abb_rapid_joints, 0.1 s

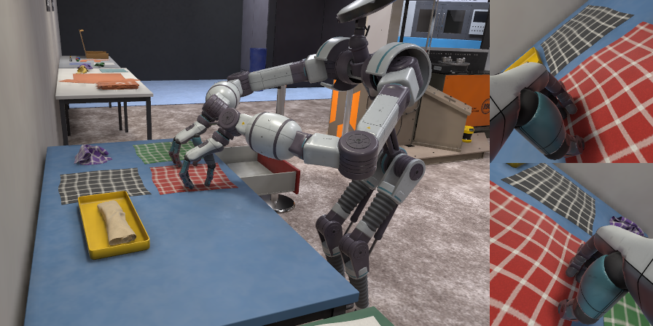R joints 94 43 -82 103 37 -73 71, 791 -139 871, 2 -3 -100, 100 -8 2, 41, tips 21 23 153, 30 85 155, 6 85 154. L joints 86 36 -69 99 35 -74 57, 806 82 872, 2 2 -100, -100 7 -2, 40, tips 21 -24 154, 30 -85 155, 6 -85 154. Torso joints 453. Base. Camera 1196 1431 1433, -37 -87 -33, -93 38 4
T_ROB_R: MoveAbsJ [94.2,42.5,-81.7,103.2,36.8,-73.5,70.6], vmax, fine, tool0;
T_ROB_R: g_MoveTo 41.4;
T_ROB_R: Set_thumb [20.8,23.0,153.1];
T_ROB_R: Set_index [29.6,84.7,154.5];
T_ROB_R: Set_middle [6.1,85.0,154.3];
T_ROB_L: MoveAbsJ [85.5,35.8,-69.1,99.4,34.6,-74.1,56.5], vmax, fine, tool0;
T_ROB_L: g_MoveTo 40.4;
T_ROB_L: Set_thumb [20.7,-24.3,153.7];
T_ROB_L: Set_index [29.7,-84.8,154.5];
T_ROB_L: Set_middle [5.9,-85.2,154.3];
Set_torso [453.3];
Set_base [0.0,0.0,0.0];

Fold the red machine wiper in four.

T_ROB_R: MoveAbsJ [94.0,42.5,-81.9,103.1,36.1,-73.2,70.8], vmax, fine, tool0;
T_ROB_R: g_MoveTo 32.4;
T_ROB_R: Set_thumb [21.7,27.2,153.0];
T_ROB_R: Set_index [29.6,79.7,154.5];
T_ROB_R: Set_middle [6.1,80.0,154.3];
T_ROB_L: MoveAbsJ [85.4,35.8,-69.2,99.3,34.1,-73.8,56.7], vmax, fine, tool0;
T_ROB_L: g_MoveTo 29.9;
T_ROB_L: Set_thumb [21.7,-30.8,152.7];
T_ROB_L: Set_index [29.7,-79.8,154.5];
T_ROB_L: Set_middle [5.9,-80.2,154.2];
Set_base [0.1,0.1,0.0];
